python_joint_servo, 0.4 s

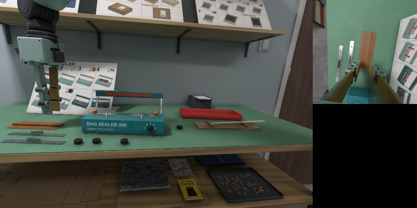R joints 31 52 68 0 59 -23, 868 -498 83, 1 -1 -100, -13 -99 1, 34. Torso joints 25. Base. Camera 541 101 237, -14 -96 -23, -99 13 4
arm.servo_j([0.535, 0.909, 1.186, -0.003, 1.031, -0.404])
arm.gripper.move(0.034)
torso.move(0.025)
base.move(0.000, 0.000, 0.000)

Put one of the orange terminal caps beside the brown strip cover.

arm.servo_j([0.570, 0.768, 1.422, -0.003, 0.952, -0.440])
